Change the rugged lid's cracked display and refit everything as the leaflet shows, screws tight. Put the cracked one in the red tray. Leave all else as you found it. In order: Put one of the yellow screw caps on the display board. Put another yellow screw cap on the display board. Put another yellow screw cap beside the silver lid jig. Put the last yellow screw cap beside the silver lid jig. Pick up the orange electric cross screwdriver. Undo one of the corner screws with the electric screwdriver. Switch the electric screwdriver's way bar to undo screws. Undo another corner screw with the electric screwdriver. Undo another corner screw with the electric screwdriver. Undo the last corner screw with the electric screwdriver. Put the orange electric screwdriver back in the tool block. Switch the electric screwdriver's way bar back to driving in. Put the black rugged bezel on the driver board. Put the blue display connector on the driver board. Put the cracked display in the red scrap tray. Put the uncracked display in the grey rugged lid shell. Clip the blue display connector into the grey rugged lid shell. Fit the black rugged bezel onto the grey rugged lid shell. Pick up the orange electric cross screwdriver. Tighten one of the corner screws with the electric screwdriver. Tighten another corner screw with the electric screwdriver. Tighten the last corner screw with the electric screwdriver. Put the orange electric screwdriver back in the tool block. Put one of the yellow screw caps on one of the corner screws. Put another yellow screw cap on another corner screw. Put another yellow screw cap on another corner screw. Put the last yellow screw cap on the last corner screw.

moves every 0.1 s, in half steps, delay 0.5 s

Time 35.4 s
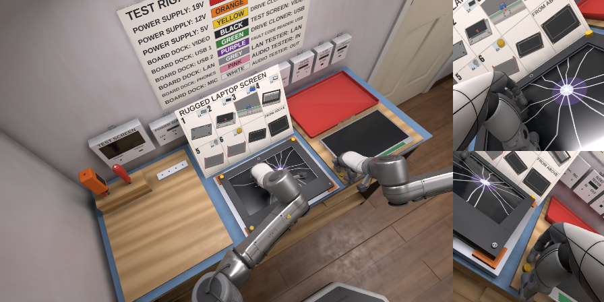C558 R584728359501600500455500589014t516529622i518570623m507548572r488545564e685679332 L511724353500600501549501413034t514484625i516415626m506453580r489456571e473681257

R500490500t501511497i502488496r500500497
R498474499t501510498i502490497m500500496r500500497
R490454506t499495502i499506503m500500502r500499503
R478436521e474464529
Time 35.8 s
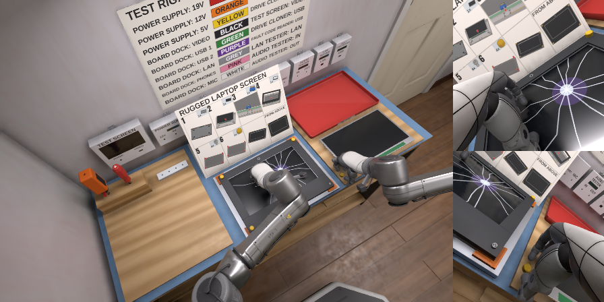C558 R584728359500600500455500589013t516531622i518572623m507547579r489544571e685679332 L511724353500600501549501413034t514484625i516415626m506453580r489456571e473681257

R459442542r500500503e455466536
R437468562m500500502e434484534
R423490573e419496531
R421498577e415498527
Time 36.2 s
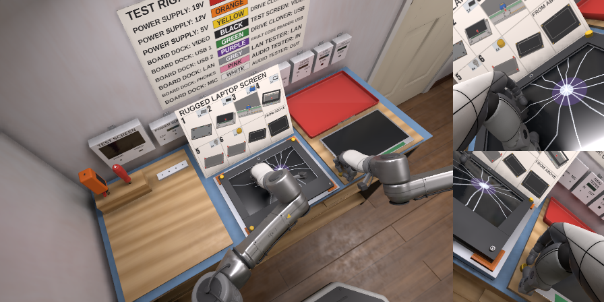C558 R584723360500600500455500589000t518539620i519562621m507547576r489544568e684677334 L511724353500600501549501413034t514484625i516415626m506453580r489456571e473681257

R421500577e415496522
R421500577e412494519 Lt500501501
R421498577e409492517
R421498577e406490513
